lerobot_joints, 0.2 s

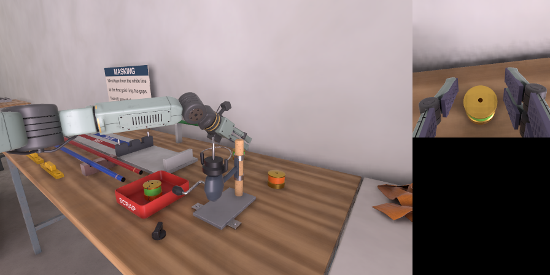R joints -36 82 86 71 123 41 -30, 1044 -50 71, 79 -22 -57, -27 -96 0, 56. Torso joints 616. Camera 345 -373 309, 80 53 -28, 54 -84 -3
{"j1.pos": -36.1, "j2.pos": 82.2, "j3.pos": 85.9, "j4.pos": 71.3, "j5.pos": 123.2, "j6.pos": 40.5, "j7.pos": -30.3, "grip.pos": 46, "t1.pos": 616.5}

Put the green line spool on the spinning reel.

{"j1.pos": -36.3, "j2.pos": 80.4, "j3.pos": 86.7, "j4.pos": 71.0, "j5.pos": 125.0, "j6.pos": 39.0, "j7.pos": -30.8, "grip.pos": 51, "t1.pos": 616.5}
